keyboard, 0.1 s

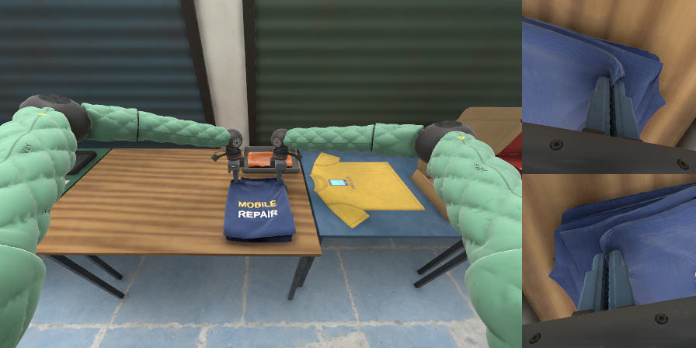R 87 624 658, 0 99 -15, 2 -15 -99, 4. L -120 622 654, 1 99 -14, -3 14 99, 2. Base. Head 0 41. Camera 1514, 0 67 74, 100 0 0

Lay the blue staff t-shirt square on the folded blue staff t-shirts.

R> r3 w2 k1 x1 L> r3 w2 k1 x2
